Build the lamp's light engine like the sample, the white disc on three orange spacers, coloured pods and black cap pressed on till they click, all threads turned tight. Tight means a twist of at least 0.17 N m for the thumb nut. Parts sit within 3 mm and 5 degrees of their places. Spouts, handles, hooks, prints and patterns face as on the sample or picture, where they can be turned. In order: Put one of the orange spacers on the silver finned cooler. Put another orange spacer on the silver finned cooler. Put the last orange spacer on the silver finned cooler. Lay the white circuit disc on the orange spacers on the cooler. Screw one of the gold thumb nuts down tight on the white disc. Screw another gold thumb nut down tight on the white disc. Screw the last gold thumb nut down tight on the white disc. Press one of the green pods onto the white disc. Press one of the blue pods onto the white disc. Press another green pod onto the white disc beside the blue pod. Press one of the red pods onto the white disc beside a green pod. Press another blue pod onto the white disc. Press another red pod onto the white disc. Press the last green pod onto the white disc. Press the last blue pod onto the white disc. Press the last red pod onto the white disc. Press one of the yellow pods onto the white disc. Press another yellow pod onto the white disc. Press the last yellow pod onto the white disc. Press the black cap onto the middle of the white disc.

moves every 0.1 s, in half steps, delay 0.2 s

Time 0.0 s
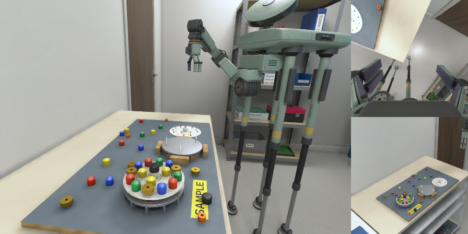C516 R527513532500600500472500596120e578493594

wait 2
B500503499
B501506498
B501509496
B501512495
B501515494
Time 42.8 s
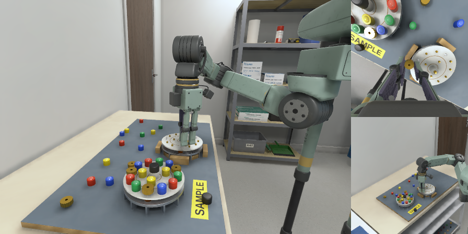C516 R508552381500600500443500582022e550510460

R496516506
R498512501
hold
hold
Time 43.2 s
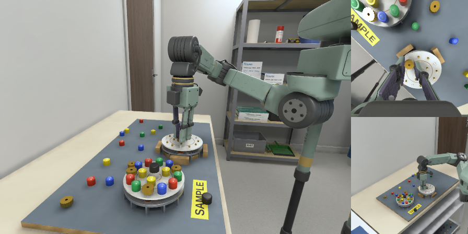C516 R507554384500600500428500569022e551511461

R500500500
hold
R500500500500496500500
R500500500500484500500
R500502500500472500500
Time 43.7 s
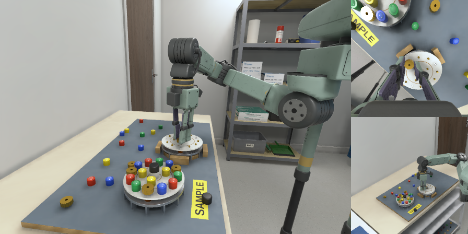C516 R507554384500600500427500569022e551511461

R502506499500478500500
R502510499
R500512500
R498512501
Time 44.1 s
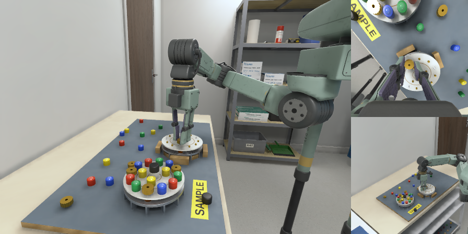C516 R507555384500600500419500558022e550514461

R500510500
R500508500
hold
R500502500
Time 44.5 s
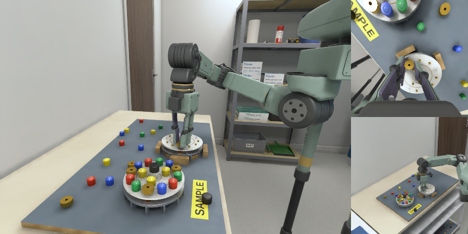C516 R507557384500600500419500558022e550515461

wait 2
R500502500500532500500
R500502500500566500500
R500502500500590500500
R500502500500602500500
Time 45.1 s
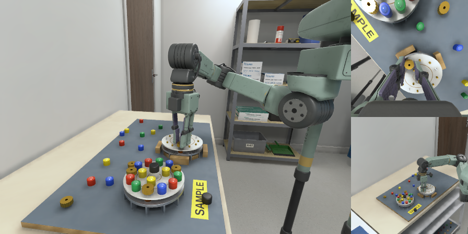C516 R507557384500600500429500570022e551513461

R500502500500608500500e518454496
R500502500500610500500
R500502500500612500500
R500502500500610500500e507482497
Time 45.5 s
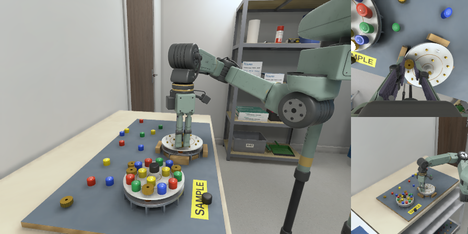C516 R507557384500600500496500600022e555503460

R500502500500610500500
R500502500500612500500e498502501
R500502500500612500500e496508502
R499502498500610500500e495512502
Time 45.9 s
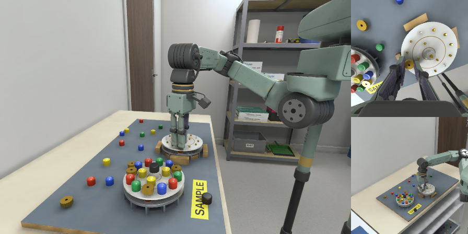C516 R507557384500600500571500571022e556500460

R499502498500610500500e497502499
R499502498500608500500e498504501
R500502500500608500500e503498501
R500502500500612500500e501502502
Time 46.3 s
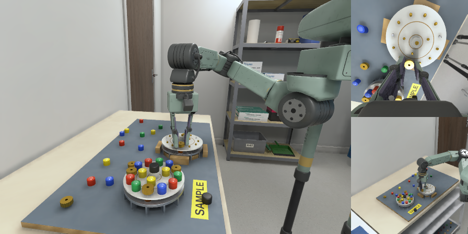C516 R507557384500600500600500497022e555501460

R500502500500610500500e500498500
R500502500500608500500e498504501
R500502500500610500500e499500498
R498502501500612500500e500502500
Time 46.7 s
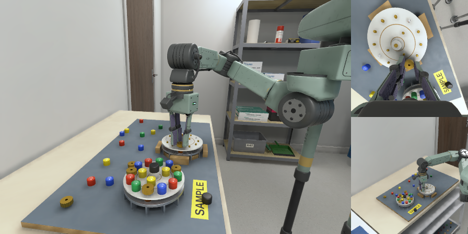C516 R507557384500600500566500425022e555501460

R498502501500610500500e502496499
R500502500500610500500e501502502
R500502500500610500500e502496499
R500502500500610500500e498504501
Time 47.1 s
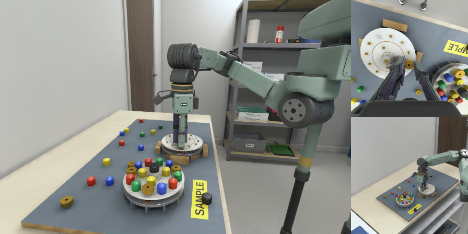C516 R507557384500600500491500400022e556501460

R500502500500612500500e500500500
R500502500500610500500e498504501
R500502500500612500500
R500502500500606500500e502496499
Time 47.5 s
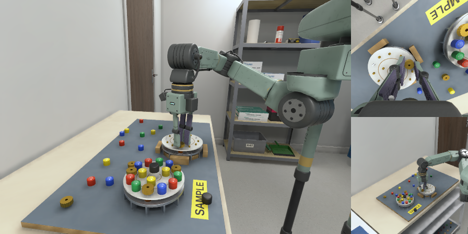C516 R507558384500600500421500439022e556501460

R500502500500596500500e500502500
R500502500500580500500
R500502500500546500500
hold
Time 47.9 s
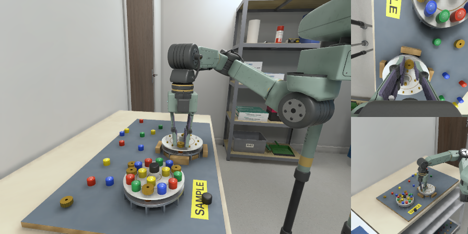C516 R507558384500600500400500509022e557498459

hold
hold
R500502500500498500510
R500502500500498500509
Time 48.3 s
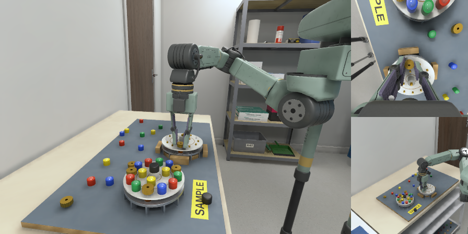C516 R507558384500600500403500523022e557497459

hold
hold
hold
hold
